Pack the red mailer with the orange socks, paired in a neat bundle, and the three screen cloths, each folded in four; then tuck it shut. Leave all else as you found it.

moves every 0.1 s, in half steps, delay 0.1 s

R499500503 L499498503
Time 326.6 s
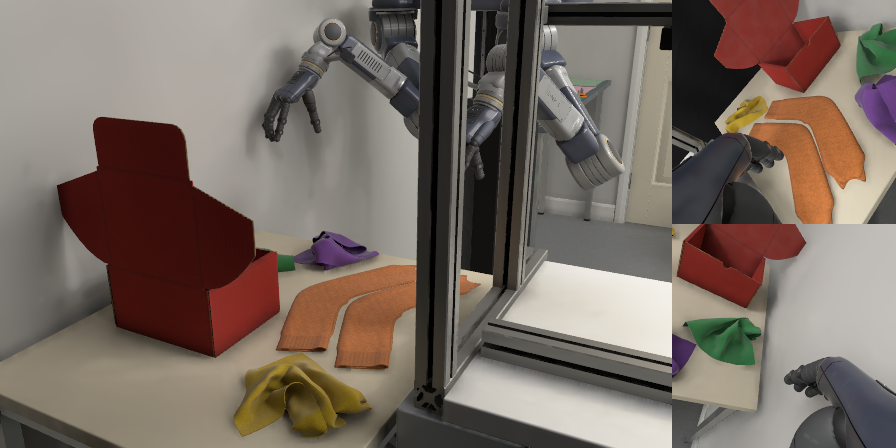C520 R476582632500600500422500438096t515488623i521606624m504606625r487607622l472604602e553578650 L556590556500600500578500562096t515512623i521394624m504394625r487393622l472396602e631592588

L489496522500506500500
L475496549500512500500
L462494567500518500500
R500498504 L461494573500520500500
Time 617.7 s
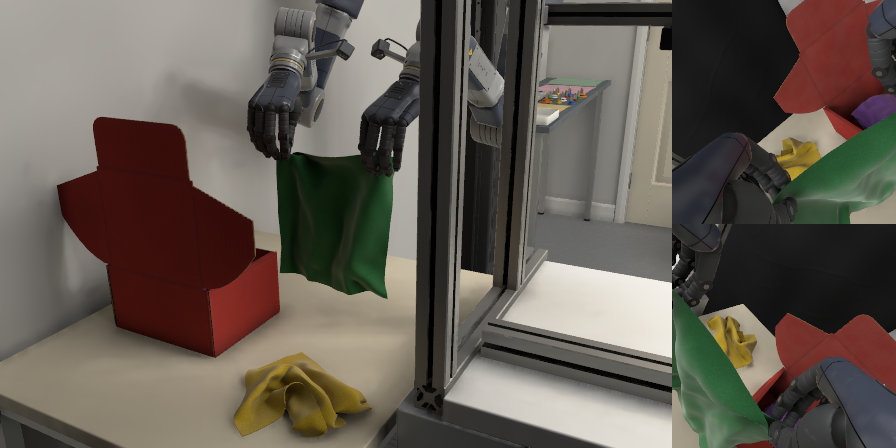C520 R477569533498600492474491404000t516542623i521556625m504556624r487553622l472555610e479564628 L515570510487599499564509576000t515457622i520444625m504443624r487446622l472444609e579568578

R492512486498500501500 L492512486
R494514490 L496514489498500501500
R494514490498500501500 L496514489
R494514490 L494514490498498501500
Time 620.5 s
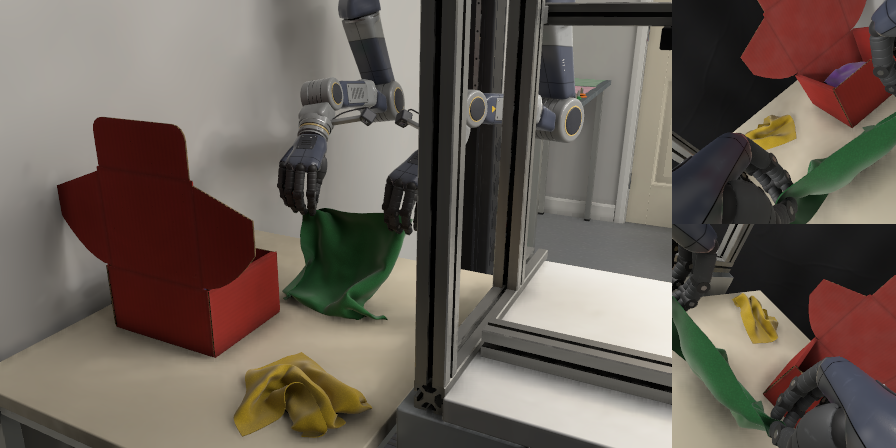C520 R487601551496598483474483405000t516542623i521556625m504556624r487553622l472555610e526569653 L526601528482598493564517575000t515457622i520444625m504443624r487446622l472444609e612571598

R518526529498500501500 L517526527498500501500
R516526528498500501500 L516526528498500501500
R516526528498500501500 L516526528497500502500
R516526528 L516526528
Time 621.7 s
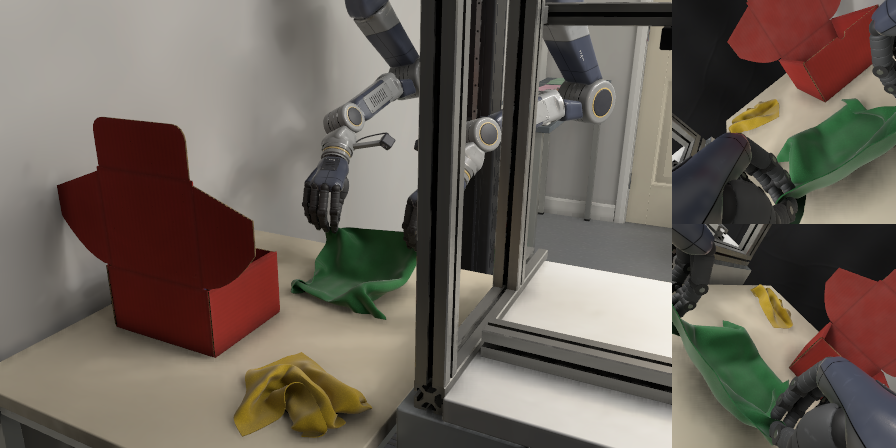C520 R497616567494597479475478406000t516542623i521556625m504556624r487553622l472555610e545558667 L535616544479597489563522575000t515457622i520444625m504443624r487446622l472444609e630563607

R511512524 L513512523498500501500e513488518
R513512523497500499500 L513512523498500501500e511488519
R513514523 L515514522e510488522
R513514523498500501500 L513512523498500501500e507488524
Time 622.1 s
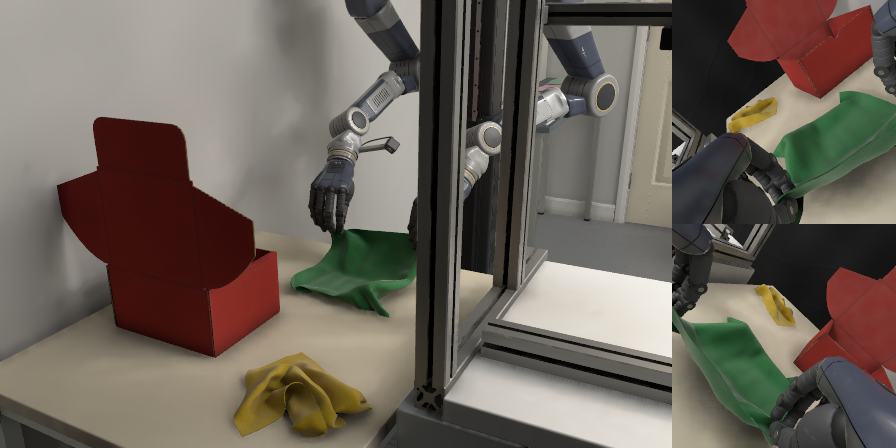C520 R499619572494597477475476406000t516542623i521556625m504556624r487553622l472555610e545556672 L538619549478597488563524574000t515457622i520444625m504443624r487446622l472444609e633561612

R513512523498500501500 L514512524e506488527
R513514523498500501500 L513514523498500501500e502486529
R512512521498500501500 L510512522499500503500e501486527
R506506515498500501500 L505506513499500503500e501492518
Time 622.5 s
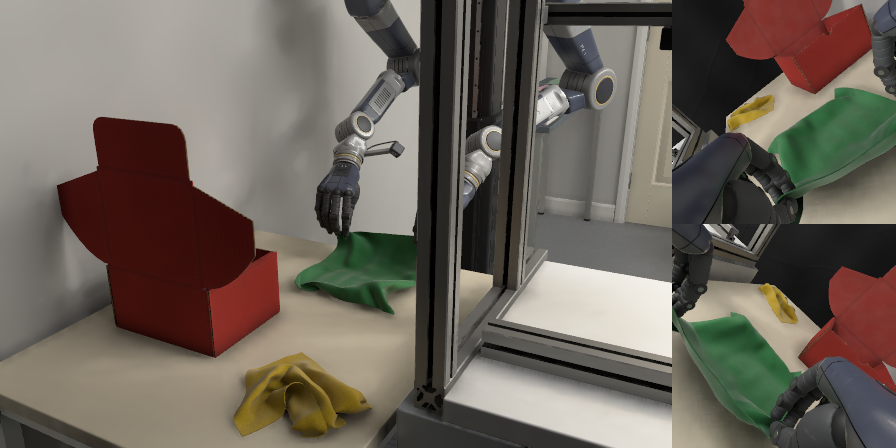C520 R502621577493597476475475407000t516542623i521556625m504556624r487553622l472555610e544553677 L541622554477596486562525574000t515457622i520444625m504443624r487446622l472444609e634558617

R501502506 L503504505e501498506
R500500500 Le502500499
hold
hold
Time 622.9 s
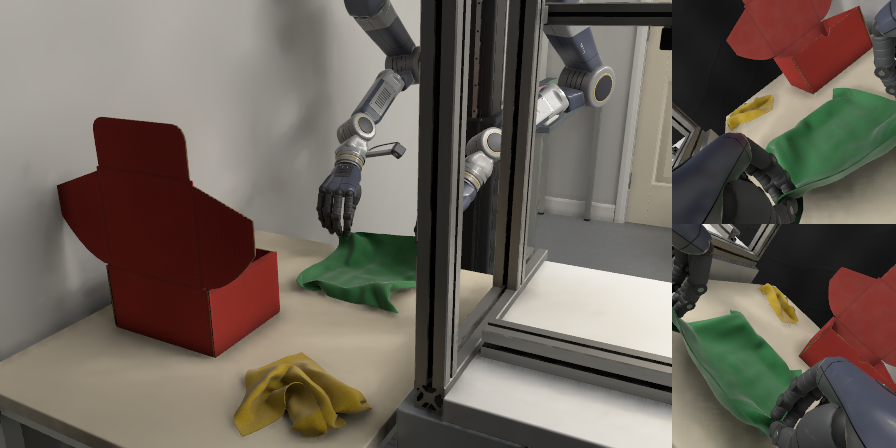C520 R503622578493597475475474407000t516542623i521556625m504556624r487553622l472555610e543552680 L541623555476596486562526574000t515457622i520444625m504443624r487446622l472444609e634557620

hold
hold
R498500501
L499500498
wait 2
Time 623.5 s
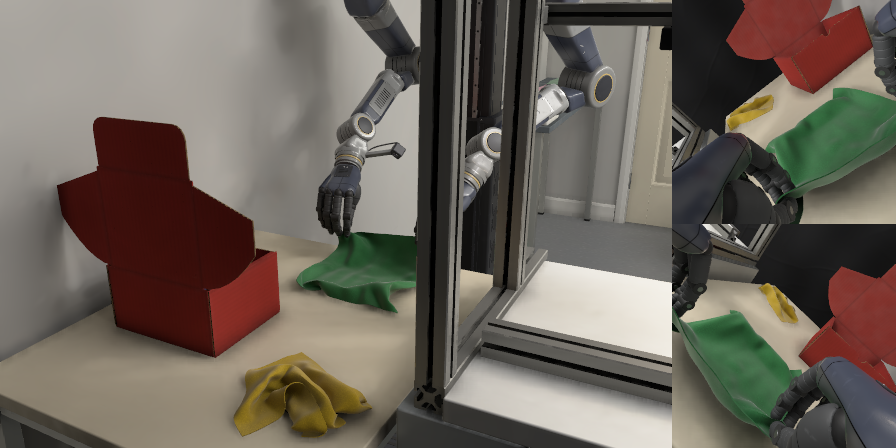C520 R502622578493597475475474407000t516542623i521556625m504556624r487553622l472555610e543552680 L541623555476596486562526574000t515457622i520444625m504443624r487446622l472444609e634557619

R500500500
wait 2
R496502509 L496500509
R493504516502500499500 L491504517501500497500
R490506519503500498500 L490506519503500496500
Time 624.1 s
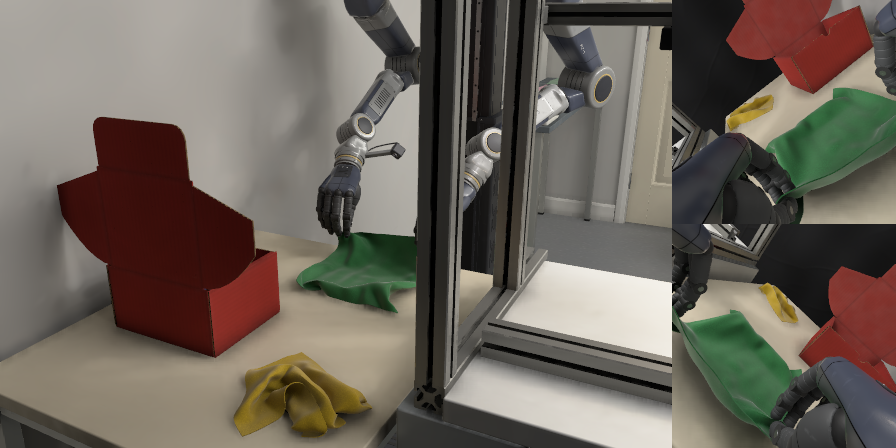C520 R502622578493597475475474407000t516542623i521556625m504556624r487553622l472555610e543552680 L541623555476596486562526574000t515457622i520444625m504443624r487446622l472444609e634557620

R488506520503500498500 L490504519503500498500
R490504519504500500500 L490504519503500498500
R491504517 L490506519
R489506518504500500500 L490506519502500499500
